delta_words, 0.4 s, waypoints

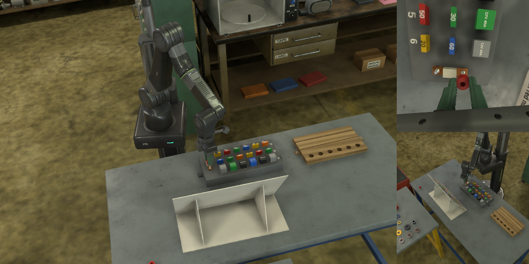R -78 1299 1354, 0 100 0, 38 0 -92, 19. Base. Camera 1406, -6 64 76, 100 9 0

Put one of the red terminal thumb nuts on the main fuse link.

R right 2 down 7 tipaway 0 close 19 B500500500
